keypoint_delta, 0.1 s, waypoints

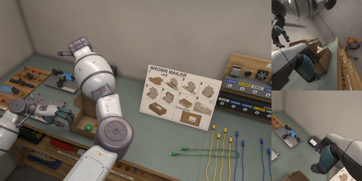R -227 718 920, 1 100 0, 11 0 99, 56, tips 21 20 154, 30 97 155, 6 96 155. L -357 946 758, 60 80 4, -80 60 -2, 43, tips 21 -28 153, 30 -89 155, 6 -93 154. Base. Camera 1009, 2 68 74, 100 -3 0

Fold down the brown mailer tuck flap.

R494540499500500505498500496t500501500m500499500 L505517503505495495484514494t500500500i500502500m500513500 B501500500
